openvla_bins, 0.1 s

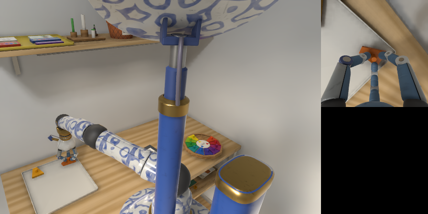R -509 279 1224, -14 83 54, 65 -34 68, 22, tips 0 -19 147, 17 10 147, -16 10 147. Base. Camera 856, 5 -89 -44

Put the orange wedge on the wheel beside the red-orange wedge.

128 128 128 128 128 128 24 128 129 128 128 128 128 129 127 128 128 128 128
